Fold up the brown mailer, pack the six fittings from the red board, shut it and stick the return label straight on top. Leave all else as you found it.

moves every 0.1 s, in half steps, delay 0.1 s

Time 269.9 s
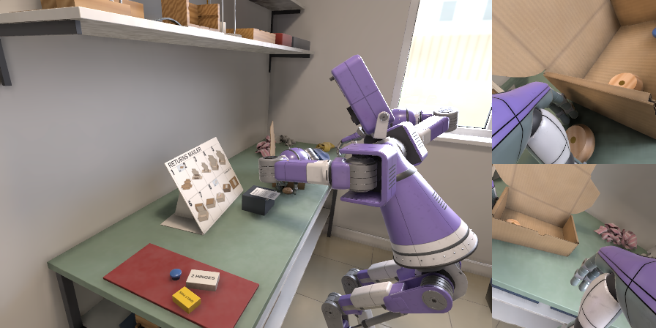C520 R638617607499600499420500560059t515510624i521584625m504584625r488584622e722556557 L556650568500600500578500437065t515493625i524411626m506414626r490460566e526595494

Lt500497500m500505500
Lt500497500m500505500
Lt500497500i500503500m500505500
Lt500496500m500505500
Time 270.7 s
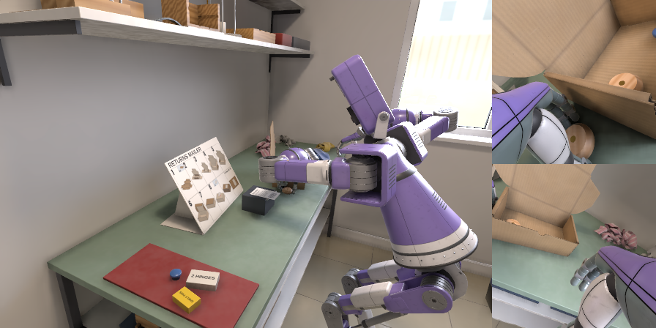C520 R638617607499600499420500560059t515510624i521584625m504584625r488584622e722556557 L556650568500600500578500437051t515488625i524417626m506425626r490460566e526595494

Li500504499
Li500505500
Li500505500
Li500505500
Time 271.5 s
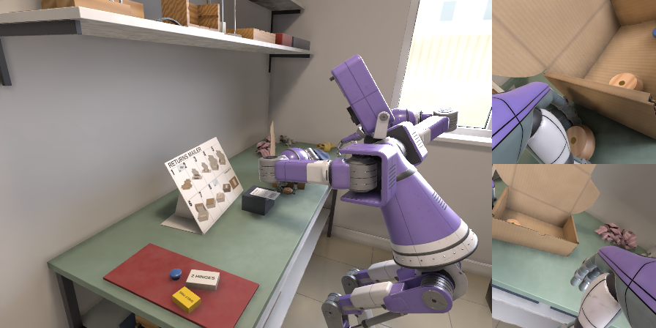C520 R638617607499600499420500560059t515510624i521584625m504584625r488584622e722556557 L556650568500600500578500437049t515490625i524428626m506424626r490460566e526595494

Lm500504499
Li499505499m500504499r500500497
Lr500500497
Lr500500497
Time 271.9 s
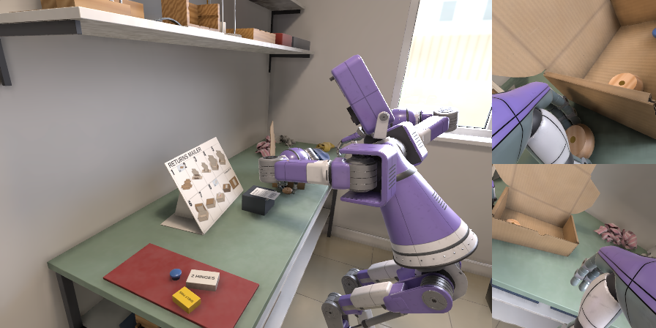C520 R638617607499600499420500560059t515510624i521584625m504584625r488584622e722556557 L556650568500600500578500437046t515487624i524426625m506426625r490460563e526595494

Lt500492500r500500497
hold
L500476500r500499498
L500436500e497462505
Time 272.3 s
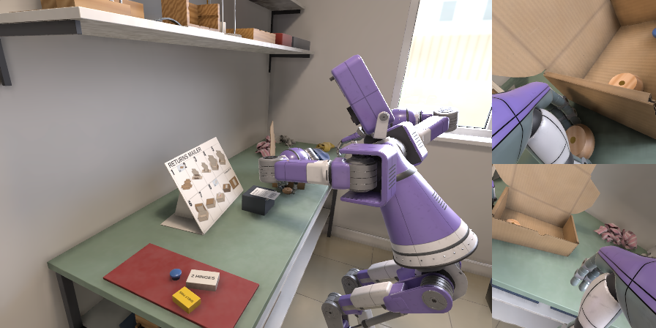C520 R638617607499600499420500560059t515510624i521584625m504584625r488584622e722556557 L556649568500600500578500437046t515488625i524427625m506426625r490460560e526594494

L500406500e495444503
L500394500r500499499e497440503
L508408515500506500500
L520424538500516500500
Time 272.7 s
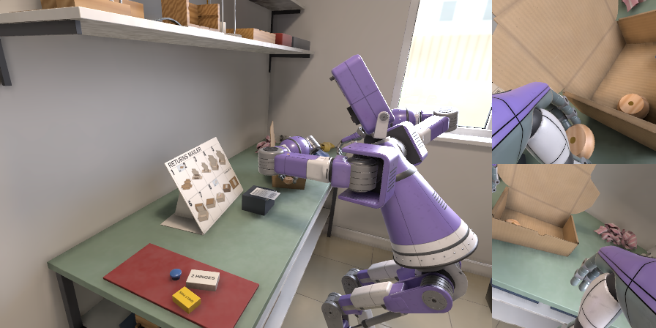C520 R638617607499600499420500560059t515510624i521584625m504584625r488584622e722555557 L556630568500600500577500437046t515488625i524427625m506426625r490458558e526583495

L532452562498526500500
L539476581498534500500
L541494589500536500500e539494548
L544498590502538500500e543496549
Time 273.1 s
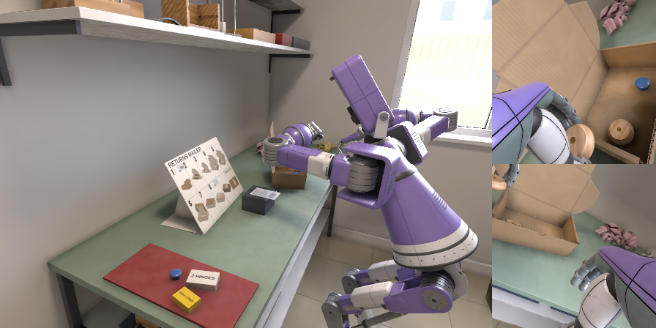C520 R638617607499600499420500560059t515510624i521584625m504584625r488584622e722555557 L562621580500600499566499425046t515487625i524427625m506426625r490458558e531580502

L543504586502536500500e544498544
L543512588502536500500e548500543
L533536572502528500500e542514537
L515570544502516500500e523538519
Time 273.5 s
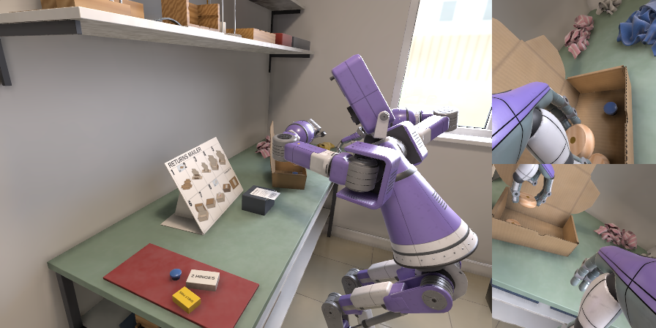C520 R638617607499600499420500560059t515510624i521584625m504584625r488584622e722555557 L571622599500600499543499410046t515487625i524427625m506426625r490458558e541579513

L503596520502508500500e510556508
L498600507e504556501
L497588503e504546499
L499568502e503532497
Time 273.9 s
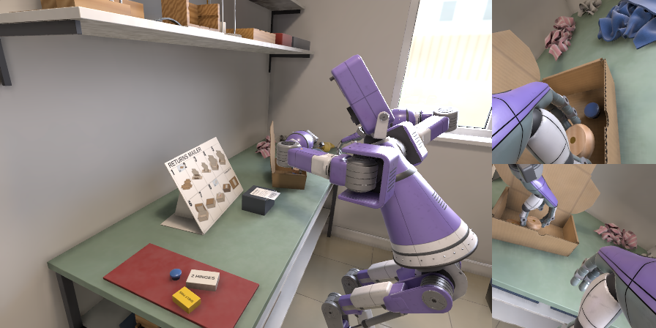C520 R638617607499600499420500560059t515510624i521584625m504584625r488584622e722556557 L573641605500600499536499407046t515487625i524427625m506426625r490458558e545590516

L498542500e504522501
L500518500
hold
hold
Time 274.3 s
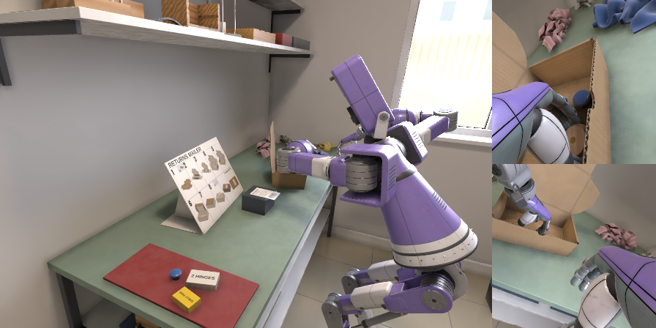C520 R638617607499600499420500560059t515510624i521584625m504584625r488584622e722556557 L573649605500600499536499407046t515487625i524427625m506426625r490458558e546593516

Lt500494500i500503500
Lt500498500i500501500m500501500
Lt500501500i500499500m500499500
Lt500501500i500499500m500498500
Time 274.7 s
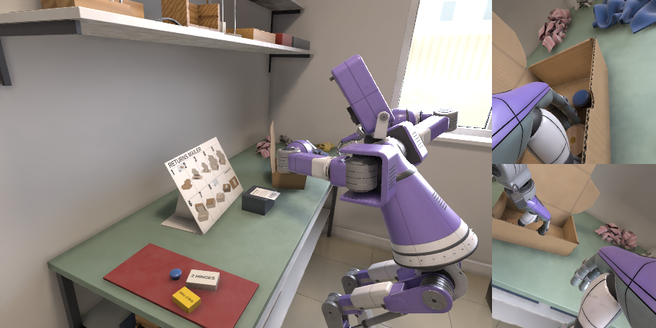C520 R638617607499600499420500560059t515510624i521584625m504584625r488584622e722556557 L573649605500600499536500407048t515489625i524426625m506425625r490458558e546593516

Lt500502500i500498500m500498500
Lt500502500i500497500m500497500
Lt500505500i500492500m500493500r500500501
Lt500503500i500492500m500493500r500501504
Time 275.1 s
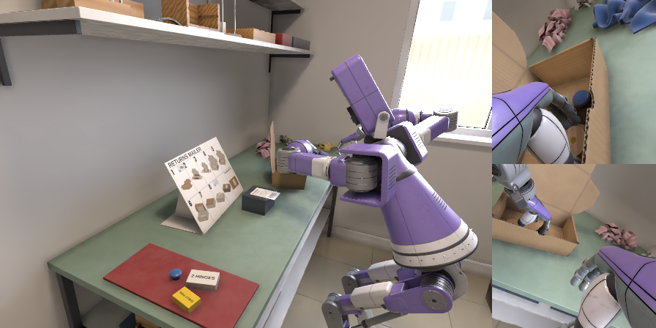C520 R638617607499600499420500560059t515510624i521584625m504584625r488584622e722556557 L573649605500600500536500407054t515491625i524422625m506421625r490458558e546593516

Lt500500499i500494500r500501505
Lt500498500i500497500m500497500r500501505
L500492500r500501504
L500454500r500501503
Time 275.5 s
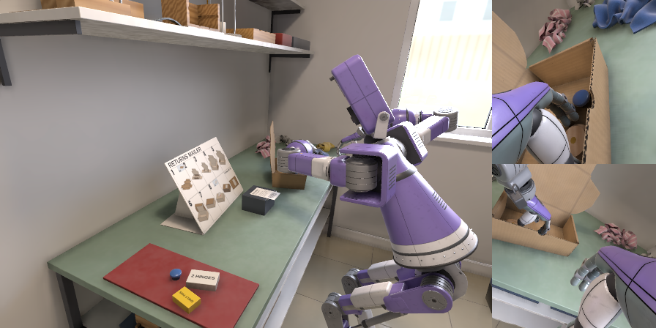C520 R638617607499600499420500560059t515510624i521584625m504584625r488584622e722556557 L573649605500600499536499407060t515491624i524416625m506416625r490459563e546593516

L499412496t500502500i500497500m500497500
L494396485t500505500i500495500m500495500e481442490
L489402466500502500500e467444475
L479434435500504500500e447464456
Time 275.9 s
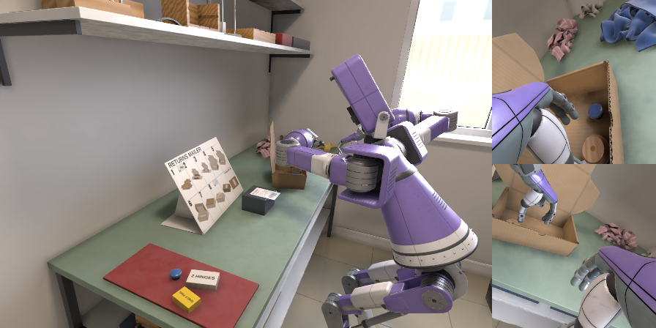C520 R638617607499600499420500560059t515510624i521584625m504584625r488584622e722555557 L572629602500600500535500406068t515495625i524412625m506411625r490460566e541582513

L470468408500506500500e431484433
L465486395500508500500e428494419
L465490395498508500500e435496414
L465494393498508499500e442498410
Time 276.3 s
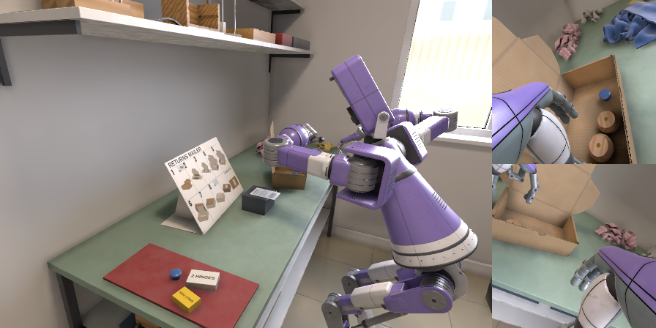C520 R638617607499600499420500560059t515510624i521584625m504584625r488584622e722556557 L565623581499600501531501405070t515496625i524411625m506411625r490460566e527580497

L464494392498508499500e446498400
L464496392498508499500e453500396
L463496394498506499500
L457500397498506499500
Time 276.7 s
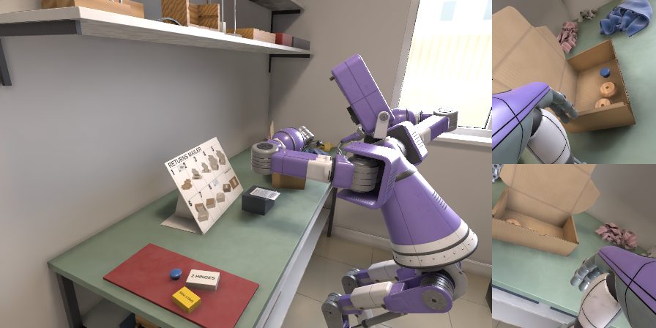C520 R638617607499600499420500560059t515510624i521584625m504584625r488584622e722556557 L557622558500600501526501403070t515496625i524411625m506411625r490460566e517580475

L451502399498508500500
L446504400498508500500
L442506401498508499500e501500366
L443508405498508499500
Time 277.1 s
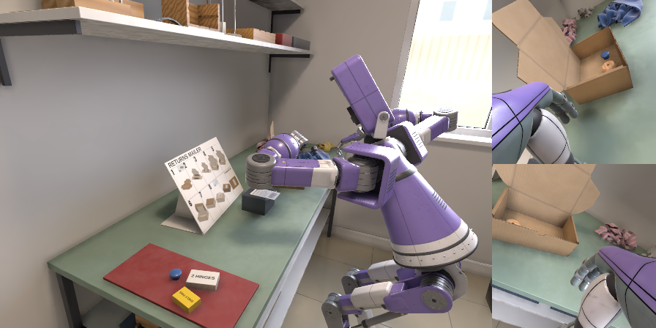C520 R638617607499600499420500560059t515510624i521584625m504584625r488584622e722555557 L546623537500600500520501402070t515496625i524411625m506411625r490460566e514582447

L442506403498508500500
L442506403498506500500
L443506405500506498500
L442506403500508498500
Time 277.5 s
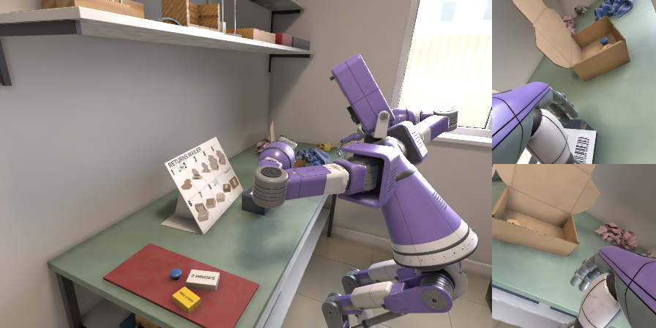C520 R638617607499600499420500560059t515510624i521584625m504584625r488584622e722555557 L534624516500600500515500401070t515496625i524411625m506411625r490460566e522582419

L443506405498508500500
L442506403498506500500
L440506404498506500500
L443504405500508500500e562496435
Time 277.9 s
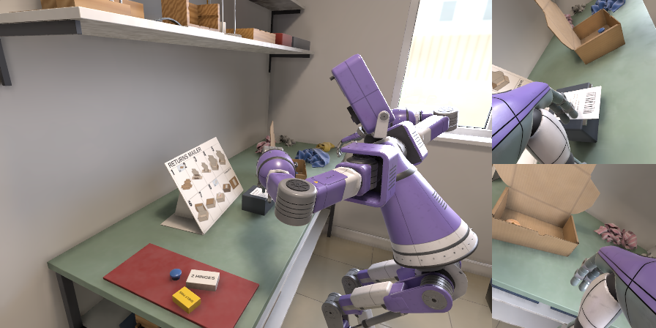C520 R638617607499600499420500560059t515510624i521584625m504584625r488584622e722555557 L522625496500600500510500400070t515496625i524411625m506411625r490460566e536581399

L443506405500508500500e557498448
L442506403498508500500e553500456
L442504403498508500500e542502469
L443506407498508500500
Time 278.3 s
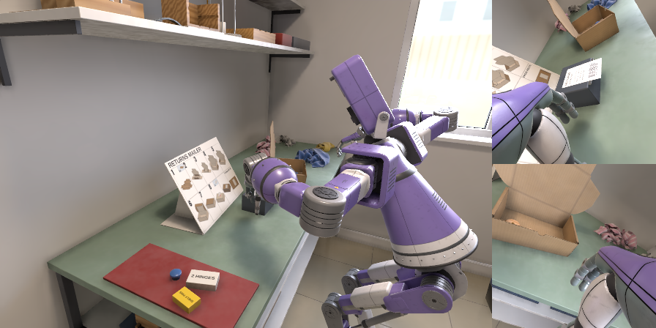C520 R638617607499600499420500560059t515510624i521584625m504584625r488584622e722556557 L510626475500600500504500400070t515496625i524411625m506411625r490460566e547581389

L440506404498508500500
L443506405498508500500
L443506407500506500500
L442506403498506500500
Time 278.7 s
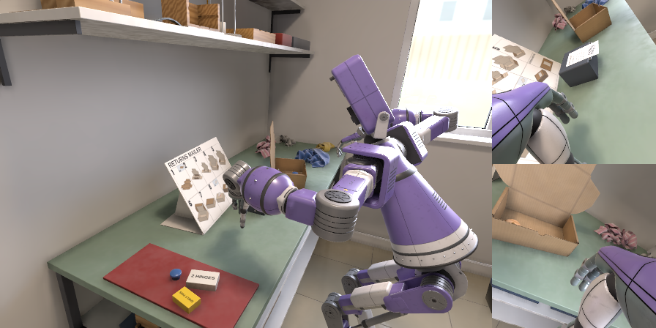C520 R638617607499600499420500560059t515510624i521584625m504584625r488584622e722556557 L497627455500600501499501400070t515496625i524411625m506411625r490460566e552580386

L443506405498508500500
L443506405498508500500
L443506407498508500500
L443506405498508500500
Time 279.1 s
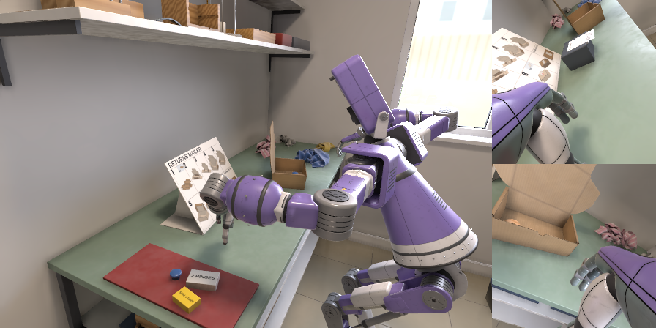C520 R638617607499600499420500560059t515510624i521584625m504584625r488584622e722556557 L485628434500600501493501400070t515496625i524411625m506411625r490460566e549580388

L441506408498506500500
L444504411498506500500
L448504418496506501500
L465504445496504501500
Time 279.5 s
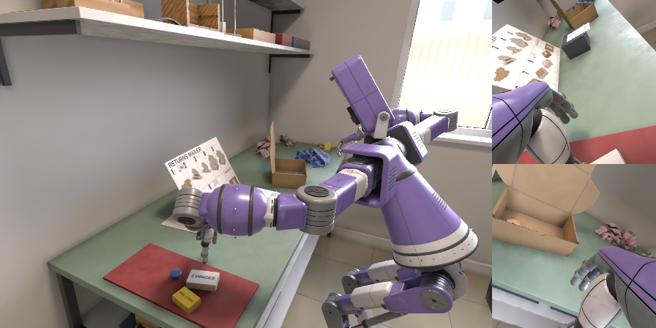C520 R638617607499600499420500560059t515510624i521584625m504584625r488584622e722556557 L473629414500600501489501401070t515496625i524411625m506411625r490460566e539581396

L484504479
L497502497
hold
hold
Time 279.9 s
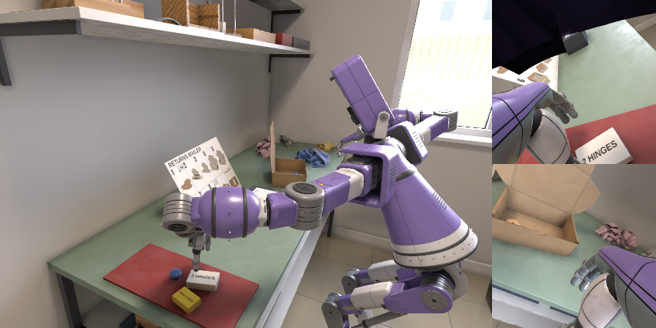C520 R638617607499600499420500560059t515510624i521584625m504584625r488584622e722556557 L472629411500600500488500401070t515496625i524411625m506411625r490460566e536582398

L501532498500504500500
L507574494500508500500
L507590494
L503580495
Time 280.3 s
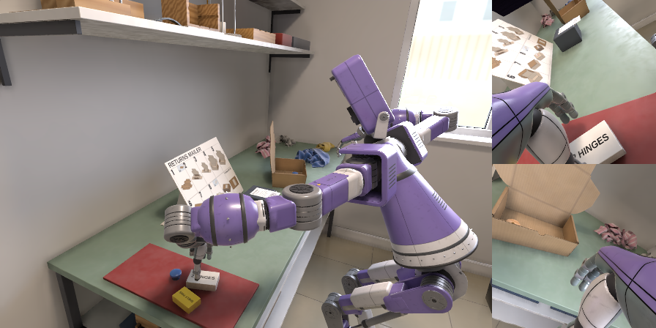C520 R638617607499600499420500560059t515510624i521584625m504584625r488584622e722556557 L473642411500600500484500401070t515496625i524411625m506411625r490460566e535583399

L501552498
hold
hold
hold
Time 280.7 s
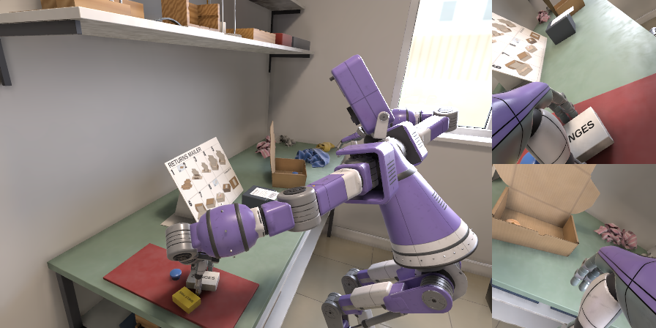C520 R638617607499600499420500560059t515510624i521584625m504584625r488584622e722556557 L473648410500600500484500401070t515496625i524411625m506411625r490460566e534585400

Li500501500m500501500
Lt500497500i500505500m500505500
hold
Lt500497500i500505500m500505500
Lt500497500i500505500m500505500
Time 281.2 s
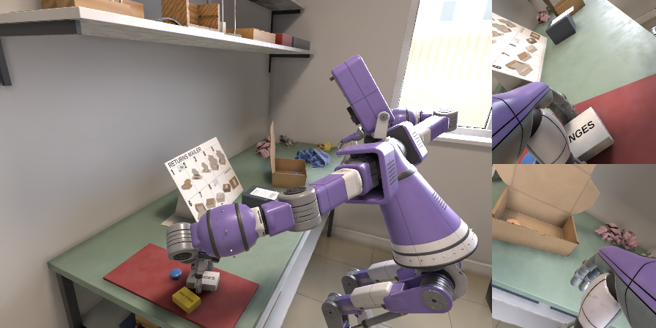C520 R638617607499600499420500560059t515510624i521584625m504584625r488584622e722556557 L473648410500600500484500401062t515493625i524416625m506416625r490460566e534585400

Lt500497500i500505500m500505500
Lt500497500i500505500m500505500
Lt500497500i500505500m500505500
Lt500496500i500505500m500505500
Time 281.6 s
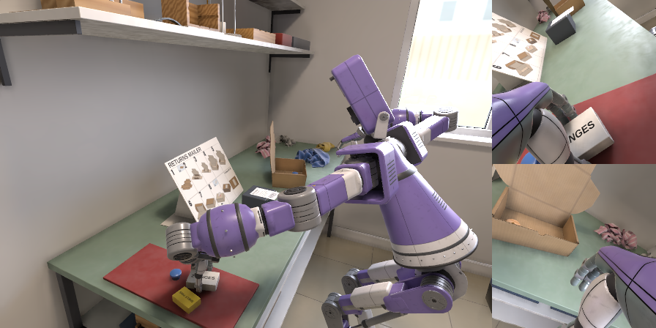C520 R638617607499600499420500560059t515510624i521584625m504584625r488584622e722556557 L473648410500600500484500401053t515490625i524422625m506422625r490460566e534585400

Lt500496500i500499500m500505500
Lt500501500m500505500
Lt500497500i500503500m500501500
Lt500491499i499507499m500503499r500499498
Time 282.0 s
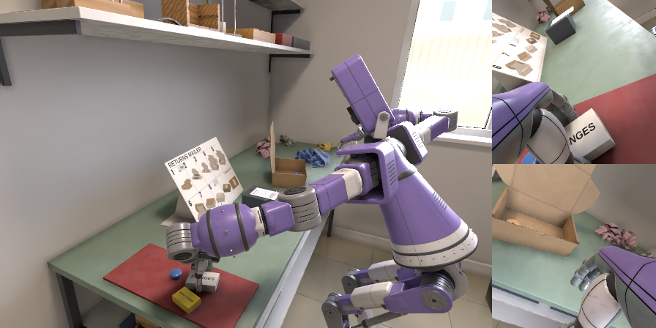C520 R638617607499600499420500560059t515510624i521584625m504584625r488584622e722556557 L473648410500600500484500401051t515490625i524421625m506425626r490460566e534585400

Lt501484498i499509499m500505498r500500497
Lm500506498
Lt501484498i500508499m500508498r500500497
Lr500500497
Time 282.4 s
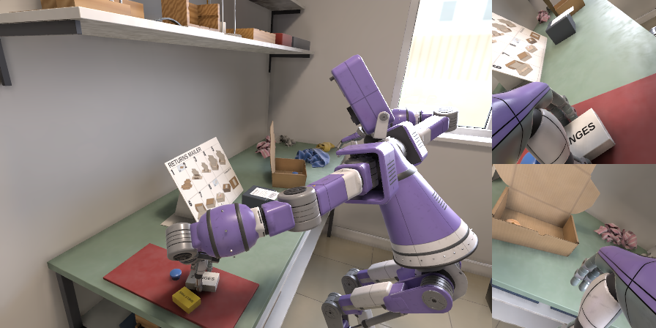C520 R638617607499600499420500560059t515510624i521584625m504584625r488584622e722556557 L473648410500600500484500401047t515487624i524425625m506425625r490460563e534585400

Li499509499
Lr500500497
hold
hold
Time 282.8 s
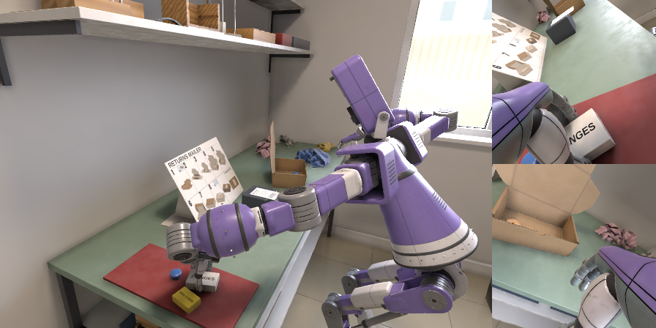C520 R638617607499600499420500560059t515510624i521584625m504584625r488584622e722556557 L473648410500600500484500401047t515487624i524425626m506425625r490460559e534585400

L501454504r500499498
L505412513
L524416539
Re500500500 L543444570r500499499e551494456
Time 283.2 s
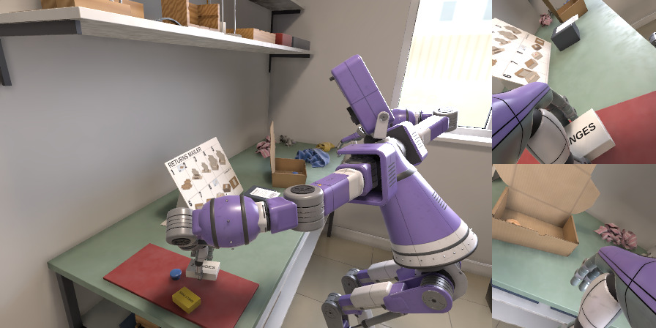C520 R638617607499600499420500560059t515510624i521584625m504584625r488584622e722556557 L475635414500600500484500401047t515487624i524425626m506425625r490459557e539581395

L554470589
L555486595
L558494599
L559494603r499499499
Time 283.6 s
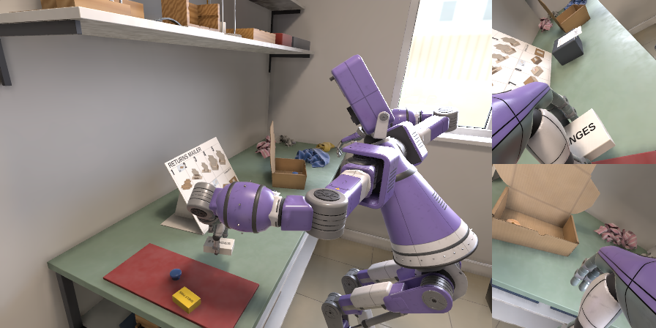C520 R638617607499600499420500560059t515510624i521584625m504584625r488584622e722556557 L486631434499600499485499401047t515487624i524425626m506425625r490458556e548581388

L558494599
L558494599
L558494599
L556492599e487506507
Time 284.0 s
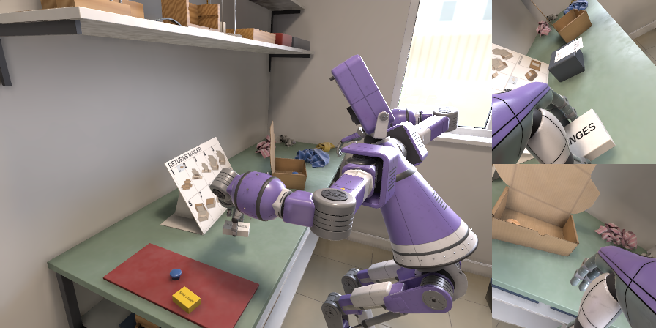C520 R638617607499600499420500560059t515510624i521584625m504584625r488584622e722556557 L499629455499600499485499401047t515487624i524425626m506425625r489457555e550580387

L558494599
L558494599
L558494597
L556492597
